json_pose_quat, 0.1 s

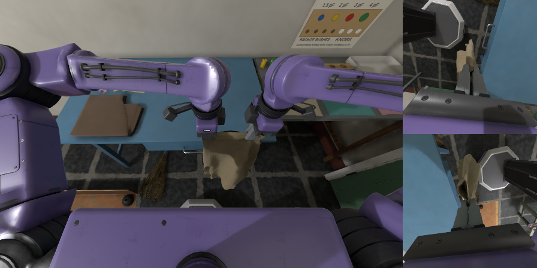R 342 -151 1043, 0 9 -100, -100 0 0, 6. L 342 -16 1038, 0 -3 -100, 100 0 0, 9. Base. Head 0 60. Camera 118 0 1435, 50 0 -87, 0 -100 0
{"right": {"position": [0.342, -0.151, 1.043], "rotation": [0.029, -0.706, 0.707, 0.031], "gripper": 0.006}, "left": {"position": [0.342, -0.016, 1.038], "rotation": [0.010, 0.706, 0.708, -0.013], "gripper": 0.009}, "base": [0.000, 0.000, 0.000], "head": [0.000, 1.047]}

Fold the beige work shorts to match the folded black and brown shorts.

{"right": {"position": [0.345, -0.151, 0.989], "rotation": [0.031, -0.706, 0.707, 0.031], "gripper": 0.004}, "left": {"position": [0.345, -0.016, 0.985], "rotation": [0.011, 0.706, 0.708, -0.013], "gripper": 0.005}}
